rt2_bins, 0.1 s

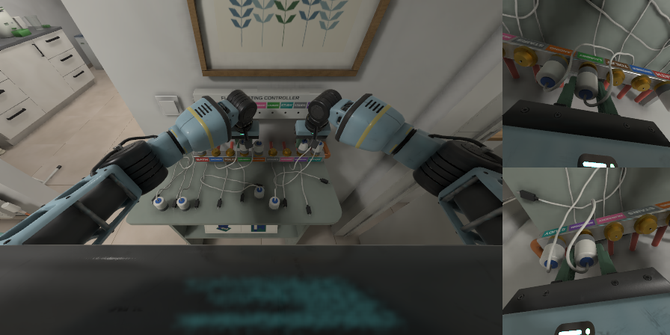R 607 -210 142, 26 1 -97, -1 100 1, 36. L 607 29 141, 26 0 -96, -1 100 0, 36. Base. Head 0 51. Camera 107 0 605, 63 0 -77, 0 -100 0

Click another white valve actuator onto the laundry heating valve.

0 128 128 121 128 128 128 255 128 128 122 128 128 128 255 128 128 128 128 128
